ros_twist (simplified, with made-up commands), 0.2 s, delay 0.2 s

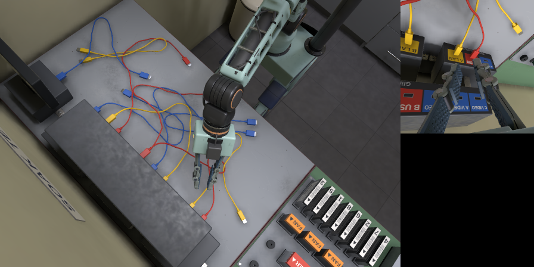R 675 204 969, 42 35 -84, -64 76 -1, 23. Base. Camera 851 229 1786, -31 -15 -94, -69 71 12

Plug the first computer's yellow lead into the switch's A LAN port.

twist: {linear: {x: -0.056, y: 0.220, z: -0.073}, angular: {x: 0.04, y: -0.05, z: 0.90}}
gripper: {position: 0.023}
cmd_vel: {linear: {x: 0.000, y: 0.000}, angular: {z: 0.00}}
